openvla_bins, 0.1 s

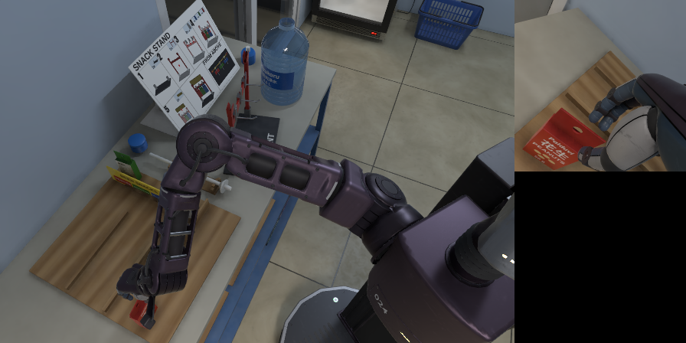R -268 284 816, -2 61 79, -95 -26 18, 26, tips 13 21 104, 20 59 106, 5 59 105, -8 34 55, -18 33 50. Base. Camera 962, 0 -57 -82

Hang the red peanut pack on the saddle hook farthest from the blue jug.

128 128 128 128 128 128 76 128 130 128 128 126 128 128 126 128 128 128 128 128 128 128 128 128 128
